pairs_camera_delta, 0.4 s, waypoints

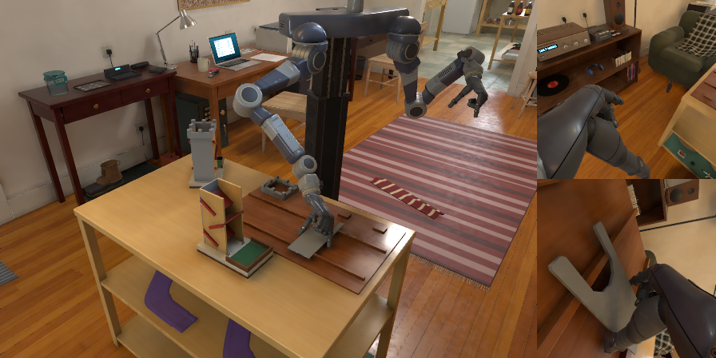R 152 191 1301, -33 95 1, 80 28 -53, 65, tips 15 -8 124, 15 101 125, 6 44 74, -10 41 66, -21 39 59. L 747 -265 1531, -51 84 18, -45 -45 77, 72, tips 15 13 123, 15 -105 124, 6 -44 74, -10 -40 66, -21 -39 60. Base. Camera 839, 0 -87 -50

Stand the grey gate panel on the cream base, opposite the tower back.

R: position x=-1 y=+0 z=+0 rotation rx=-0.5 ry=+0.1 rz=+0.7 grip=-7 thumb thumb_x=+0 thumb_y=+5 thumb_z=+0 index index_x=+0 index_y=-4 index_z=+0 middle middle_x=+0 middle_y=+0 middle_z=+0 ring ring_x=+0 ring_y=+0 ring_z=+0 little little_x=+0 little_y=+0 little_z=-1 | L: position x=+0 y=+0 z=+0 thumb thumb_x=+0 thumb_y=+0 thumb_z=+0 index index_x=+0 index_y=+0 index_z=+0 middle middle_x=+0 middle_y=+0 middle_z=+0 ring ring_x=+0 ring_y=+0 ring_z=+0 little little_x=+0 little_y=+0 little_z=+0 | base forward=+0 left=+0 turn_left=+0.0
